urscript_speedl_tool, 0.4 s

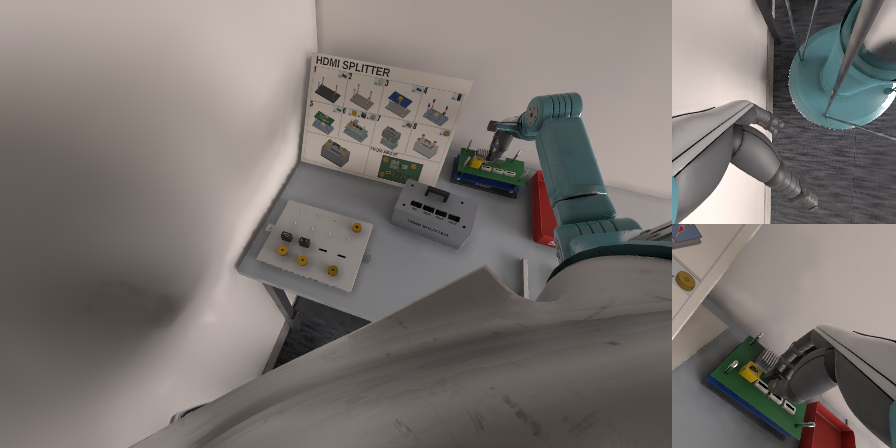R 430 514 557, 0 100 0, 34 0 94, 11, tips 15 33 124, 21 59 125, 4 59 125. L -208 835 -229, 31 70 -64, 28 -71 -65, 96, tips 15 12 123, 21 -106 124, 4 -106 125. Base. Head -26 57. Camera 1479, 0 84 54, 100 0 0

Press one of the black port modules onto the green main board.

speedl(in_tool([-0.004, 0.005, 0.016, 0.00, 0.00, 0.00]), a=5) # right
rq_move(255) # right
set_thumb([0.000, 0.000, 0.000]) # right
set_index([0.000, 0.000, 0.000]) # right
set_middle([0.000, 0.000, 0.000]) # right
speedl(in_tool([0.000, 0.000, 0.000, 0.00, 0.00, 0.00]), a=5) # left
rq_move(0) # left
set_thumb([0.000, 0.000, 0.000]) # left
set_index([0.000, 0.000, 0.000]) # left
set_middle([0.000, 0.000, 0.000]) # left
set_base([0.000, 0.000, 0.000])
set_head([0.00, 0.00])
